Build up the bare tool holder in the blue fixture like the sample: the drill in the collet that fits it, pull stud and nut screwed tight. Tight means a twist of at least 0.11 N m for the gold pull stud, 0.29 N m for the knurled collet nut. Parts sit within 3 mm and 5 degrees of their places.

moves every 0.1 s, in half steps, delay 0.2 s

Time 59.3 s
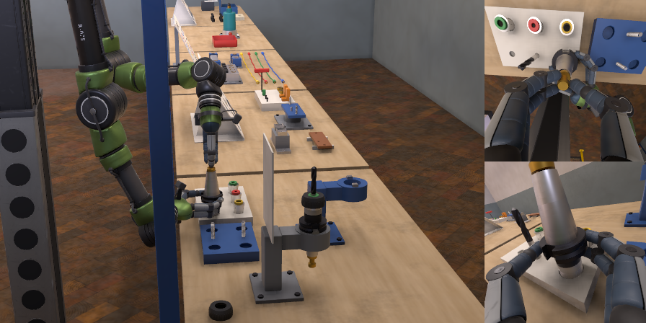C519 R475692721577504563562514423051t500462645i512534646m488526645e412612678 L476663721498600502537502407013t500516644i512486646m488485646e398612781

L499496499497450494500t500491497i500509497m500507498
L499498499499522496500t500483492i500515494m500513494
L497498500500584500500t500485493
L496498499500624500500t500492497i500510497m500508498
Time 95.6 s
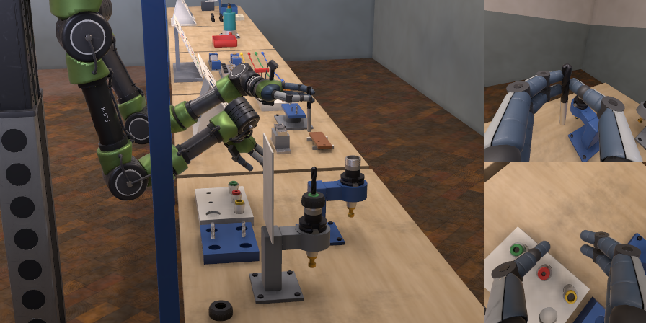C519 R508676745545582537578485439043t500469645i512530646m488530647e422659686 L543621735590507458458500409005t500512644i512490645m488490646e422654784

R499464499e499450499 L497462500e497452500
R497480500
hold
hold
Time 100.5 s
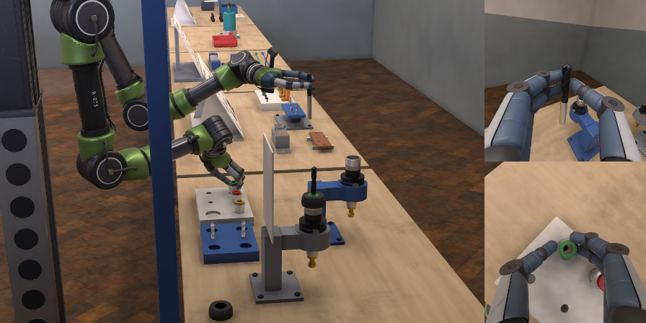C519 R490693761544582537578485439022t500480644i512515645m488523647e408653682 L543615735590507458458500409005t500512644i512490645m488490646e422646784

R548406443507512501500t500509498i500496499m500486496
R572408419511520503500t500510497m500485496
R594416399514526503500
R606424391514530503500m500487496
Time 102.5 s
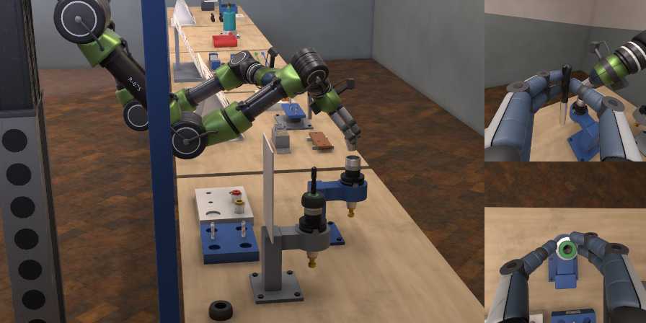C519 R570643700557582496513486402022t500480645i512514645m488523647e463633682 L543615735590507458458500409005t500512644i512490645m488490646e421646784

hold
hold
hold
hold
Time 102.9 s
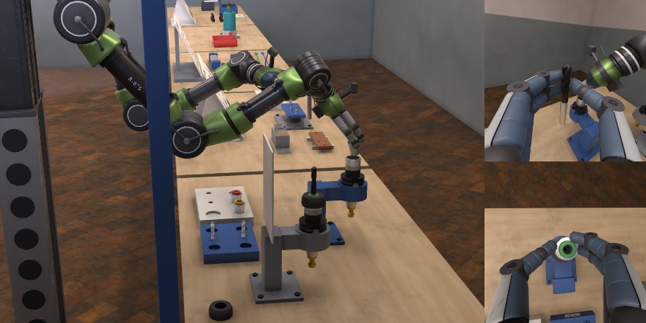C519 R570644700557582494512485402022t500480645i512514645m488523647e462633682 L543615735590507458458500409005t500512644i512490645m488490646e421646784

hold
hold
R496496501
R494496503
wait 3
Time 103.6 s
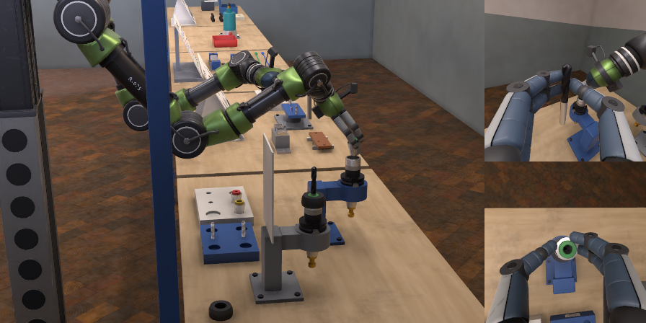C519 R570644701557582494512485402022t500480645i512514645m488523647e462633682 L543615735590507458458500409005t500512644i512490645m488490646e421646784

R497506500503500503500
R499518499506500506500m500488496
R499530499504500507500
R499538499
R497536500
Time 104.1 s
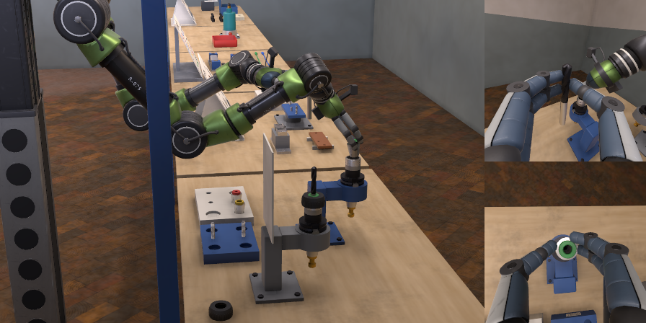C519 R570646700555583496512487402022t500480645i512514645m488523647e462633682 L543615735590507458458500409005t500512644i512490645m488490646e421646784

R496530501
R496522501
R496514501
Rt500508498i500499500m500488496
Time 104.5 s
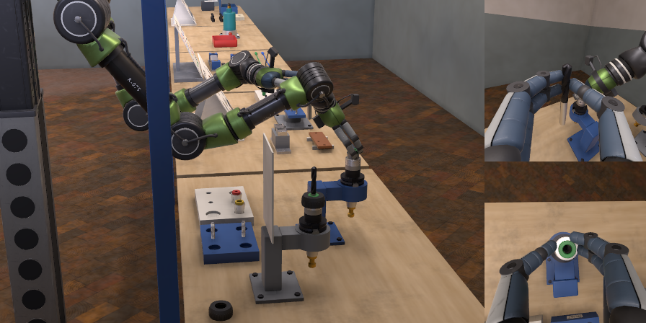C519 R570652700554584496512488402022t500480645i512514645m488522647e461634682 L543615735590507458458500409005t500512644i512490645m488490646e421646784

R499504501
Ri500498500
hold
hold
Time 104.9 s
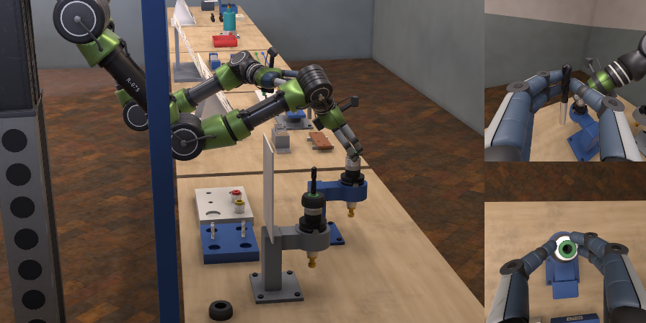C519 R570652700554584496512487402021t500480645i512514645m488523646e461634682 L543615735590507458458500409005t500512644i512490645m488490646e421646784

R499498501500500500500
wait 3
R497498500
Ri500500499m500489497
hold
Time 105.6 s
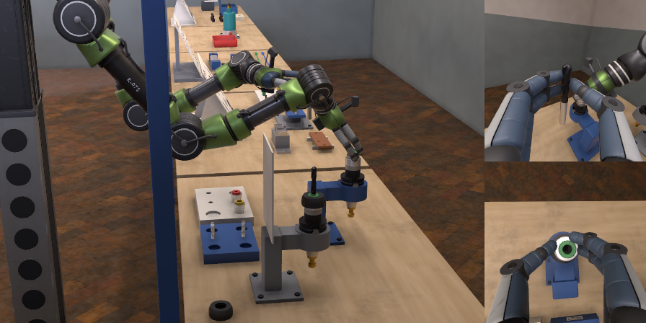C519 R570652700554584496513487402021t500480645i512514645m488523646e461634682 L543615735590507458458500409005t500512644i512490645m488490646e421646784

hold
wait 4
Rt500506498m500491498
R497500503t500502499m500497499
R497502503t500499500i500501500m500501500
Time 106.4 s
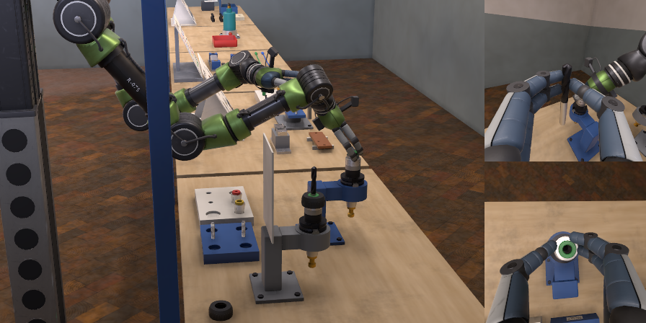C519 R570652700554584496513487402021t500480645i512514644m488523646e461634682 L543615735590507458458500409005t500512644i512490645m488490646e421646784

R497504503t500498500i500502500m500502500
Rt500497500i500504500m500503500
Rt500496500i500505500m500503500
Rt500491500i500510501m500506500
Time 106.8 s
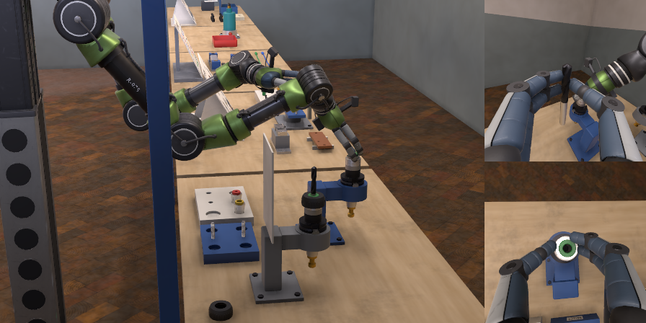C519 R570653700554584496512487402026t500478645i512516644m488526647e461634682 L543615735590507458458500409005t500512644i512490645m488490646e421646784

Rt500491500i500510502m500506500
Rt500495500i500508502
Ri500505501m500499500
Rt500501500
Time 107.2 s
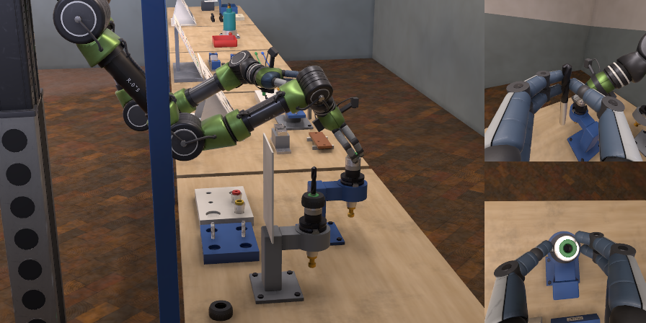C519 R570653700554584496513487402042t500469645i512525646m488531647e461634682 L543615735590507458458500409005t500512644i512490645m488490646e421646784

Rm500497500
hold
Ri500501500 Lt500489496i500511495
R497496500
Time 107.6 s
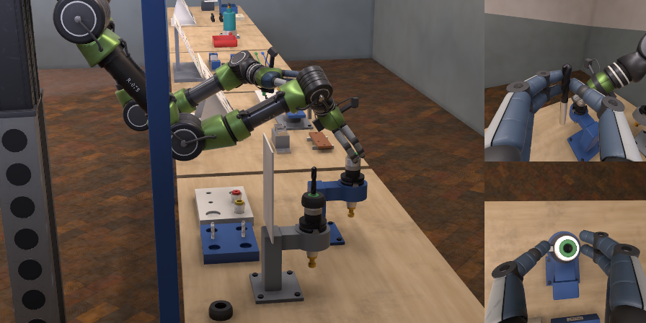C519 R570653700554584496513487402042t500470645i512528646m488530647e461634682 L543615735590507458458500409005t500512644i512490645m488490646e421646784

R496482501
R490462501501500499500 L499498499
R469444497503504500500 L508500486
R442434490506508500500t500496500i500504500m500504500 L521504470i500509496m500511495
